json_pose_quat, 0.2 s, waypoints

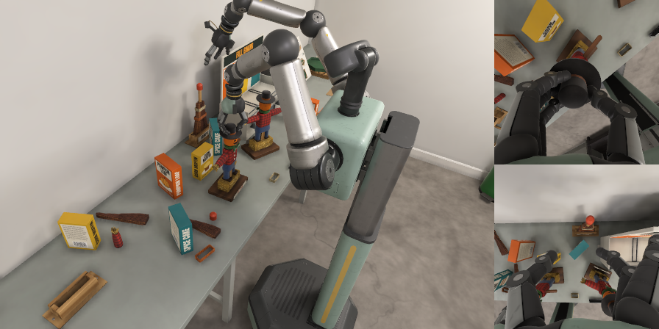R 712 -225 484, 42 3 -91, 4 -100 -2, 62, tips 0 -41 145, 23 102 129, 0 39 147, -23 102 129. L 478 -12 321, 0 1 -100, -80 -60 -1, 34, tips 0 22 143, 23 -18 144, 0 -30 146, -23 -16 144. Base. Camera -85 1009 1095, 33 -70 -63, -88 -47 6
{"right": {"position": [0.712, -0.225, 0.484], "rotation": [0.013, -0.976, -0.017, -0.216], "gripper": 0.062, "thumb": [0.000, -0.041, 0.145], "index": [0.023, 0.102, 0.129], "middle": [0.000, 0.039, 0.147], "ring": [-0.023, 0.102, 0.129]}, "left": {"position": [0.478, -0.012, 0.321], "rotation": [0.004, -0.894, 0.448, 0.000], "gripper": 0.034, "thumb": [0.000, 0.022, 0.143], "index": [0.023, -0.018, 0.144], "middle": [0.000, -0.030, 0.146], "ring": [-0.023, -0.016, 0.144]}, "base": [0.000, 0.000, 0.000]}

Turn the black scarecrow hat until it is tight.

{"right": {"position": [0.713, -0.225, 0.484], "rotation": [0.013, -0.976, -0.017, -0.215], "ring": [-0.023, 0.102, 0.130]}, "left": {"position": [0.478, -0.011, 0.312], "rotation": [-0.002, -0.849, 0.528, 0.002], "gripper": 0.020, "thumb": [0.000, 0.001, 0.135], "index": [0.023, -0.012, 0.143], "middle": [0.000, -0.011, 0.142], "ring": [-0.023, -0.012, 0.143]}}
